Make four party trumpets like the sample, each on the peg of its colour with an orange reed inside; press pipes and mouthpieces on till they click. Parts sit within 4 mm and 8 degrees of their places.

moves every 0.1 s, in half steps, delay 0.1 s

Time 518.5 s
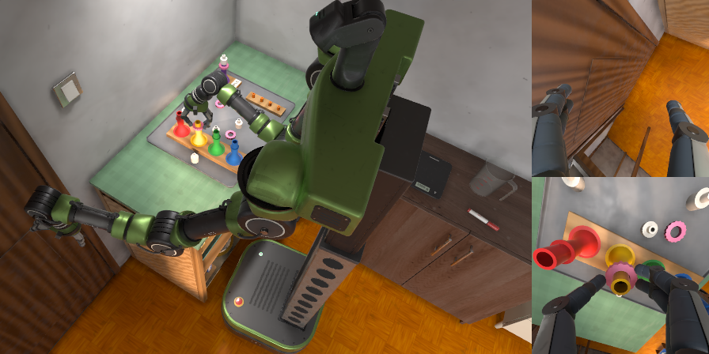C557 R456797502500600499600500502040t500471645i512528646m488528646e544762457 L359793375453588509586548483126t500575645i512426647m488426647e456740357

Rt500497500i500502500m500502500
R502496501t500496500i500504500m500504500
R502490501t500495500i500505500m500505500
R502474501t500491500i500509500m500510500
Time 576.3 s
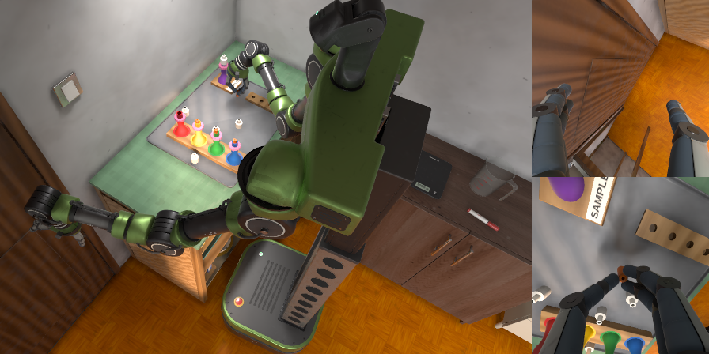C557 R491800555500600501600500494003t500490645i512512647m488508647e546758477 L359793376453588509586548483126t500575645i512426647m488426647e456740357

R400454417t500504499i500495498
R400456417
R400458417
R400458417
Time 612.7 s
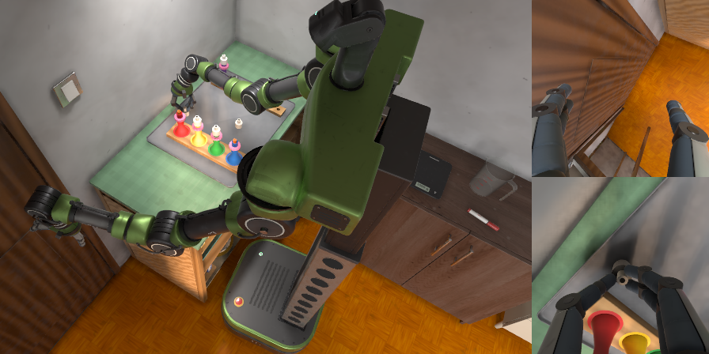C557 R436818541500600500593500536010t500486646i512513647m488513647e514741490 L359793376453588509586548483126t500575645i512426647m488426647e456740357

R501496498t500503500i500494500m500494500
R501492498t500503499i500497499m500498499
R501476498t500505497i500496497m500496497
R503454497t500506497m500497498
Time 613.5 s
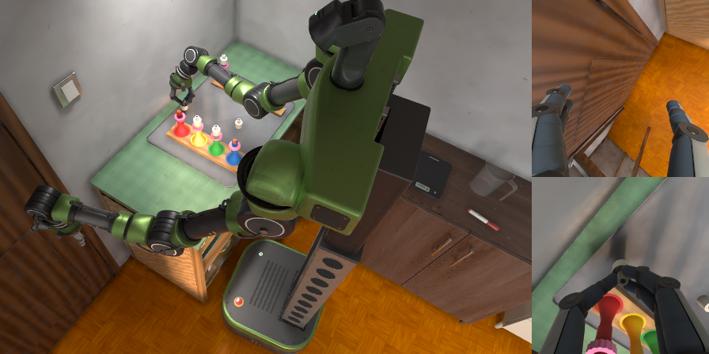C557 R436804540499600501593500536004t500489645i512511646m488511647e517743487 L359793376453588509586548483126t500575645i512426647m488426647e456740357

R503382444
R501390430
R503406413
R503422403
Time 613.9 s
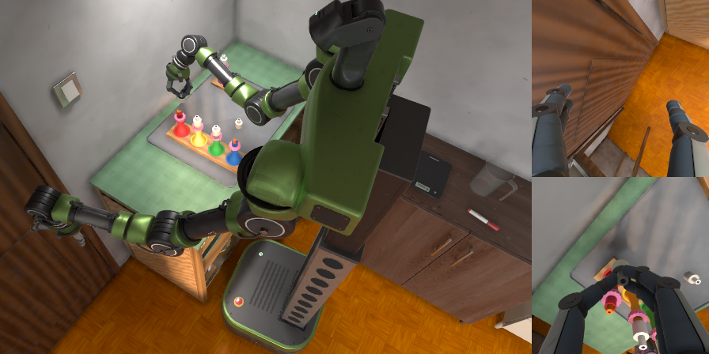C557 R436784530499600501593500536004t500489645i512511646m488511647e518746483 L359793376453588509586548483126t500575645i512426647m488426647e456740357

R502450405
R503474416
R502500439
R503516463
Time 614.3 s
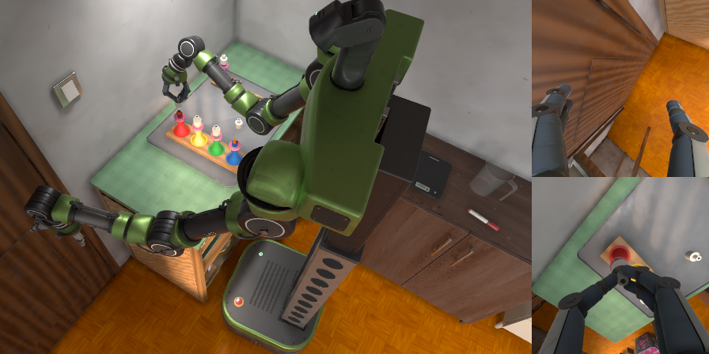C557 R436776515499600501593500536004t500489645i512511646m488511647e520750475 L359793375453588509586548483126t500575645i512426647m488426647e456740357

R503518484
Rm500495498
hold
hold
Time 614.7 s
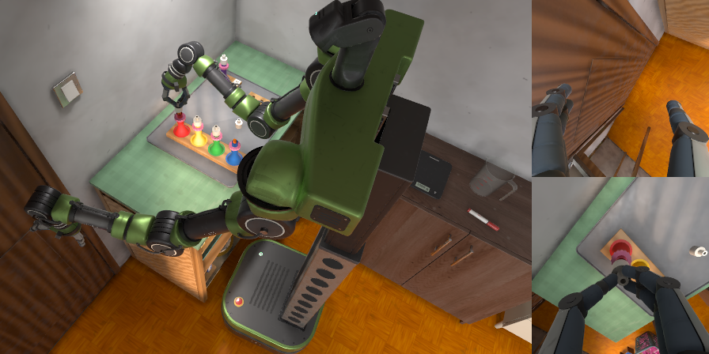C557 R436779512500600501593500536004t500489645i512510646m488510647e521752473 L359793376453588509586548483126t500575645i512426647m488426647e456740357

hold
R503502500
R503508500
R503514500
R503518500
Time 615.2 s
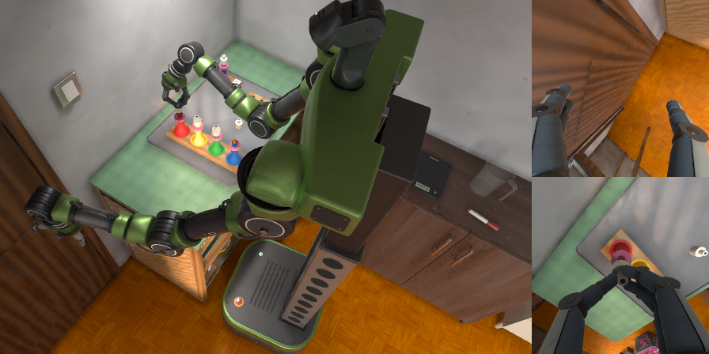C557 R436779512500600500593500536004t500489645i512510646m488510647e521752473 L359793375453588509586548483126t500575645i512426647m488426647e456740357

R502522501
R500524500
R500526500
R500526500
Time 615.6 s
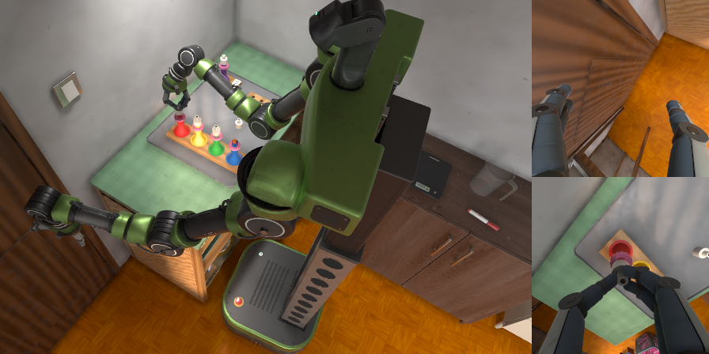C557 R436783512500600500593500536004t500489645i512510646m488510647e522752472 L359793375453588509586548483126t500575645i512426647m488426647e456740357

R501526498
R503528500
R503526500
R502522501
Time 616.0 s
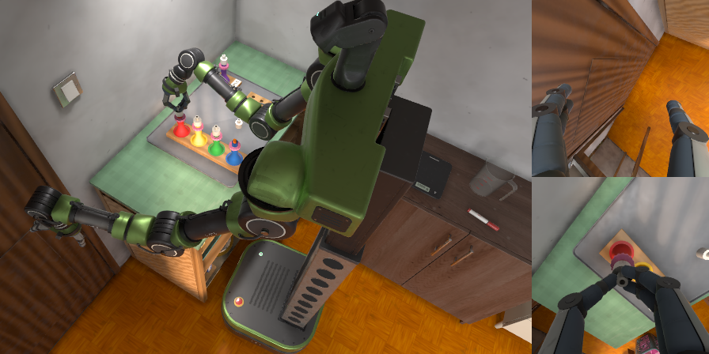C557 R436786512499600501593500536004t500489645i512510646m488509646e522752472 L360793375453588509586548484126t500575645i512426647m488426647e456740357

R503512500
R503506500
R503500500
R503496500
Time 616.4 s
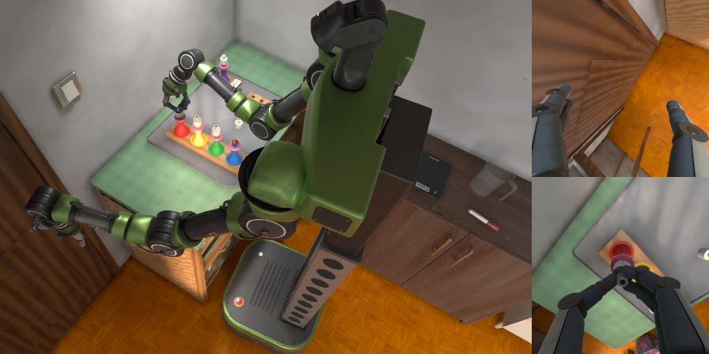C557 R436786512500600501593500536004t500489645i512510646m488510646e522752472 L359793375453588509586548483126t500575645i512426647m488426647e455740357

R503496500
R503496500
hold
hold
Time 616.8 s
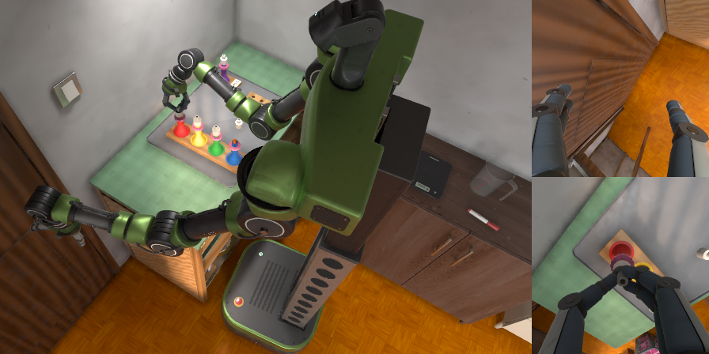C557 R436786512500600500593500536004t500489645i512510646m488510646e522753472 L359793376453588509586548483126t500575645i512426647m488426647e456740357

hold
R503496500t500503499m500498499
Rt500501500i500499500m500499500
Rt500499500i500501500m500501500
R501496498t500498500i500502500m500502500
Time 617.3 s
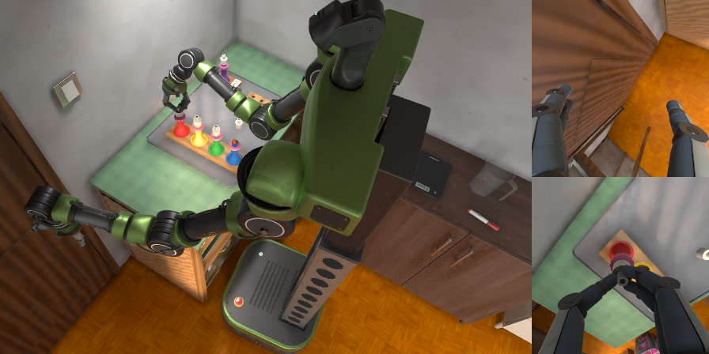C557 R436786512500600500593500536005t500488645i512511647m488510647e522753472 L359793375453588509586548483126t500575645i512426647m488426647e456740357

R501492498t500497500i500504500m500503500
R501486498t500495500i500505500m500505500
R503470500t500490500i500511500m500511500
R504456501t500491500
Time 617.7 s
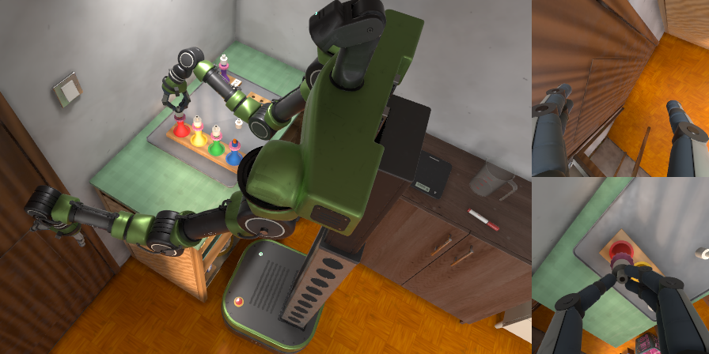C557 R436784512500600500593500536013t500484645i512515647m488514647e522752472 L359793375453588509586548483126t500575645i512426647m488426647e456740357

R512450502
R525458505t500497500
R554484514
R583512523
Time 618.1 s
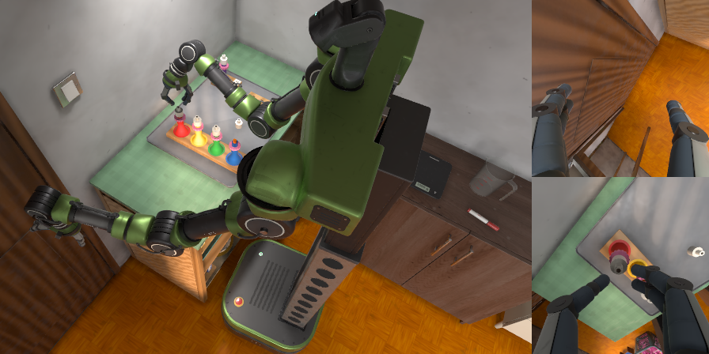C557 R438777512499600501593500536029t500476645i512523647m488523647e522752473 L359793375453588509586548483126t500575645i512426647m488426647e456740357

R606536530
R618550532498498499500
R622560533
R622564533
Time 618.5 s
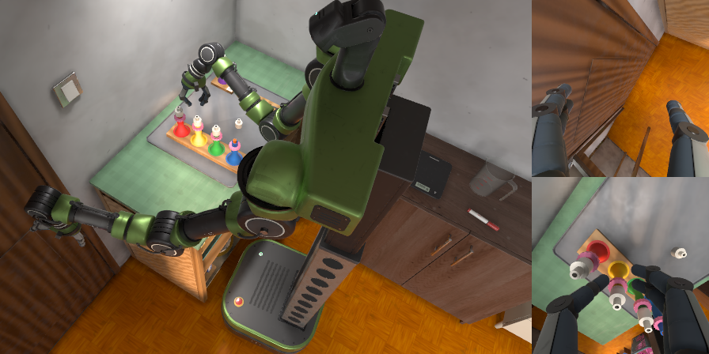C557 R456783517500600500593500536030t500476645i512523647m488523647e532756471 L359793375453588509586548483126t500575645i512426647m488426647e456740357

R619568533
R618568532
R615572532
R613572530
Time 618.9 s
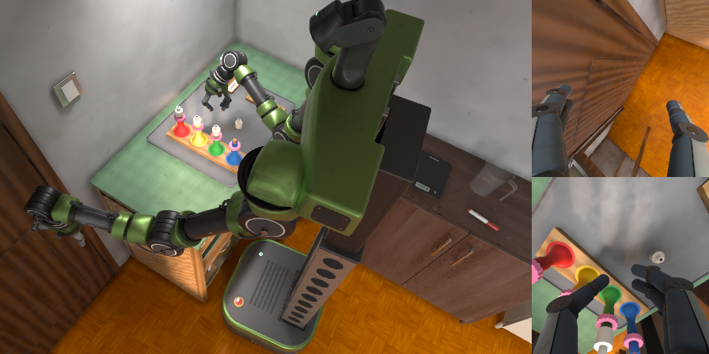C557 R476795523500600500593500537030t500476645i512523647m488523647e544761465 L359793376453588509586548483126t500575645i512426647m488426647e456740357

R603572527
R588566523
R561558515
R538548508
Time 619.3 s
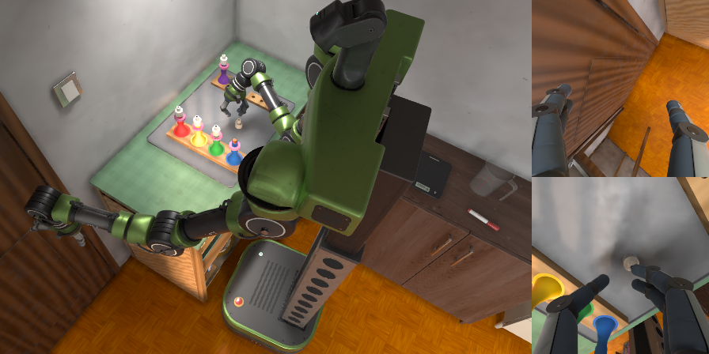C557 R493807528500600500593501537030t500476645i512523647m488523647e552762460 L359793376453588509586548483126t500575645i512426647m488426647e455740357

R517530504
hold
hold
hold
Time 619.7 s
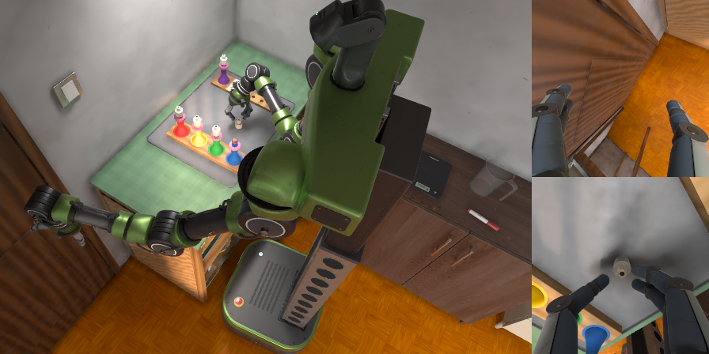C557 R496812529500600500593500537030t500476645i512523647m488523647e553763459 L359793376453588509586548483126t500575645i512426647m488426647e455740357

hold
R503512497t500504500i500495500m500495500
R503528497
R503532497t500504500i500495500m500495500
R501526498t500504500i500495500m500495500
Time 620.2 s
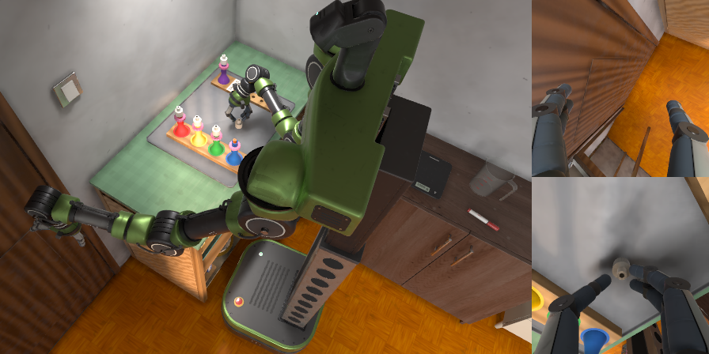C557 R496815529500600500593500537023t500479645i512520647m488519647e553763459 L359793376453588509586548483126t500575645i512426647m488426647e455740357

Rt500504500i500495500m500495500
Rt500504500i500495500m500495500
Rt500504500i500495500m500495500
Rt500504500i500495500m500495500
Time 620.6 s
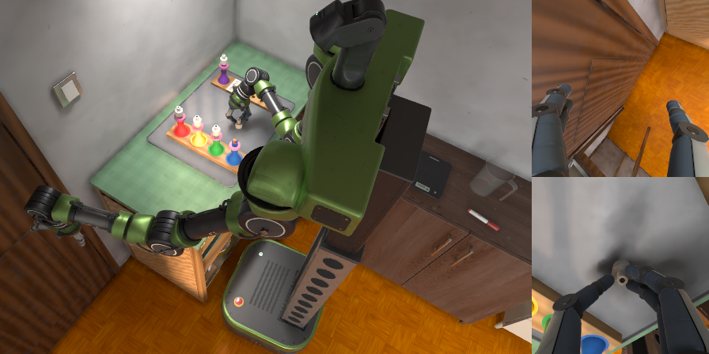C557 R496817528500600500593500537013t500484645i512514647m488514647e553763459 L359793376453588509586548483126t500575645i512426647m488426647e455740357

Rt500504500i500495500m500494500
R501492498t500504500i500495500m500494500
R501476498t500499500i500499500m500494500
R501456496t500502499i500498499m500498499
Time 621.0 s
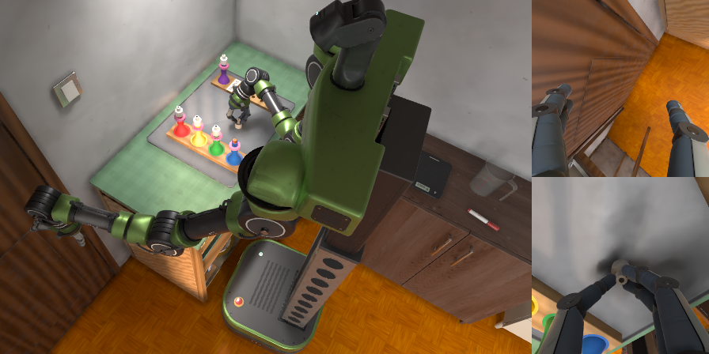C557 R496817528500600500593500537006t500487646i512510647m488509647e553763459 L359793376453588509586548483126t500575645i512426647m488426647e455740357

R501430483500498500500t500505498i500496498m500497498
R500408466500496500500i500497498m500499498
R500398445500496500500i500498499m500498499
R500398426500496500500t500504499i500497499m500497499
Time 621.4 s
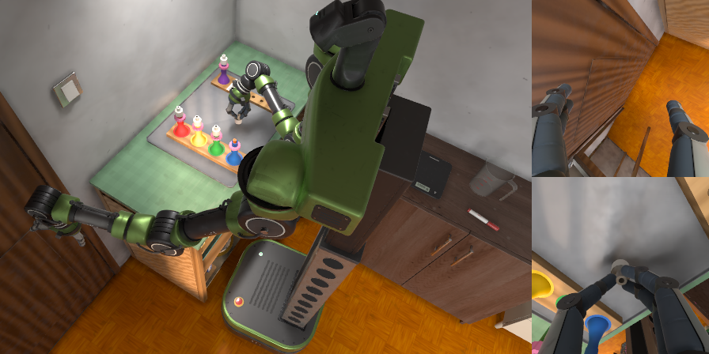C557 R496805525500600500592500538005t500487645i512510646m488509647e554763458 L359793376453588509586548483126t500575645i512426647m488426647e455740357

R498406412500496500500
R498414401498494499500i500496499m500496498
R497424395
R497432390497494500500t500504498
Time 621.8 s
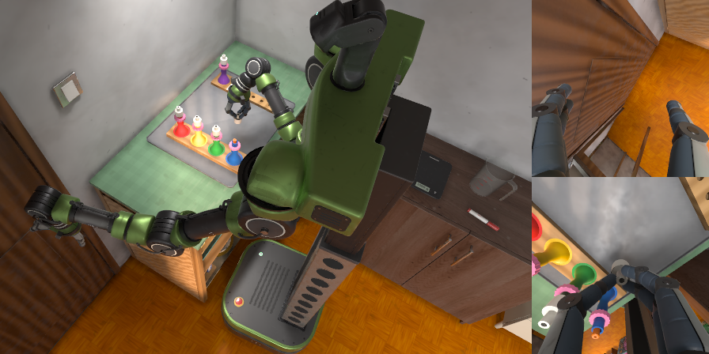C557 R495789510500600501591500541005t500487645i512510647m488509647e557764451 L359793375453588509586548483126t500575645i512426647m488426647e456740357

R496440387
R496448387499494502500
R497460395
R498476409
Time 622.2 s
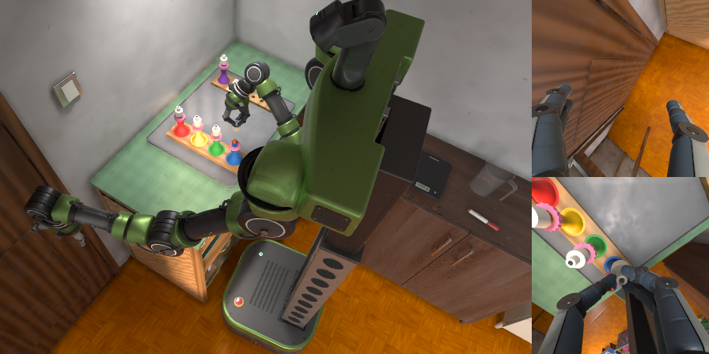C557 R494778491500600501590500543005t500487645i512510647m488509646e562764444 L359793375453588509586548483126t500575645i512426647m488426647e455740357

R499496436497498500500
R500512460
R501514483
hold
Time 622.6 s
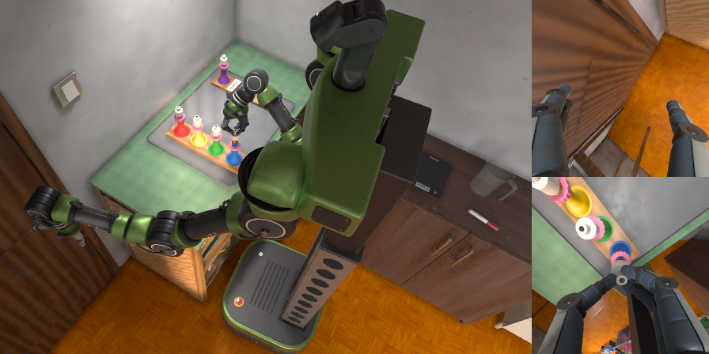C557 R494778480500600500590500544005t500487645i512510647m488509646e568763440 L359793375453588509586548483126t500575645i512426647m488426647e455740357

hold
hold
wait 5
R504504501
R504510501
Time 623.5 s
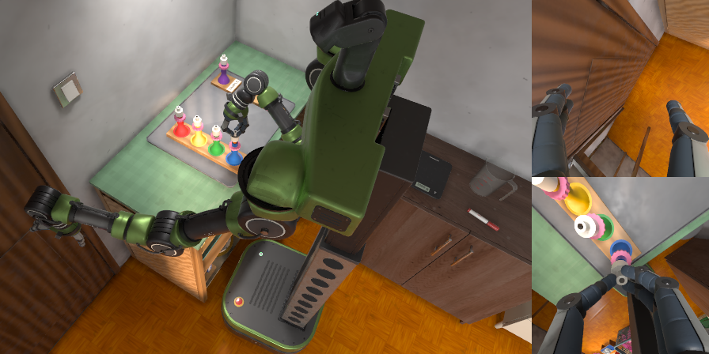C557 R494779480500600500590500544005t500487645i512510647m488509646e569763439 L359793375453588509586548483126t500575645i512426647m488426647e455740357

R504516501
R504520501
R503522500
R501524498
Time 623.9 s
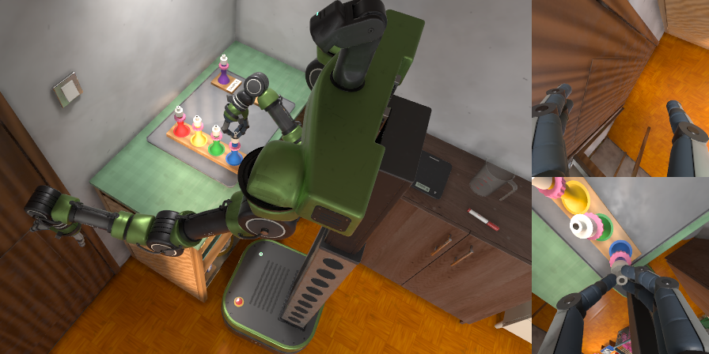C557 R494781480500600500590500544005t500487645i512510647m488509646e570763438 L359793375453588509586548483126t500575645i512426647m488426647e455740357

R500526497
R500526497
R501528498
R503528500
